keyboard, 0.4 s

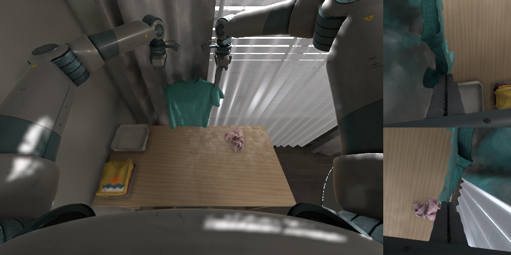R 138 441 608, 1 100 0, -1 0 100, 2. L -147 441 606, 0 100 0, 1 0 -100, 3. Base. Head 0 54. Camera 1658, 0 82 58, 100 0 0

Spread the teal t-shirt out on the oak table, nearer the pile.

R> f7 x2 L> a1 f7 x1
